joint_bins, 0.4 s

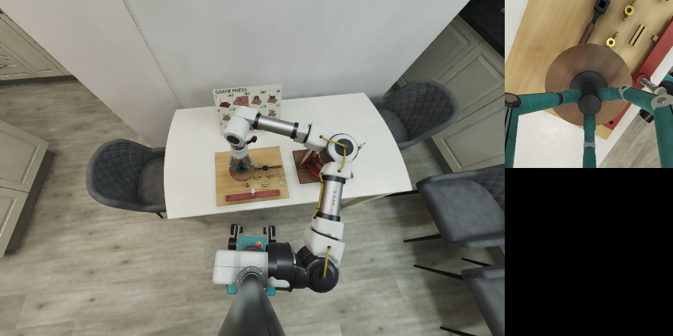R joints 112 16 -94 92 -75 90 67, 480 74 978, 0 1 -100, -99 -14 0, 21, tips 0 -16 197, 15 9 199, -14 9 198. Torso joints 271. Base. Camera 130 0 1771, 39 2 -92, 4 -100 0

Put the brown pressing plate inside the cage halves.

140 167 130 133 135 145 97 45 128 128 128 128 128 128 128 128 128 128 128 128 128
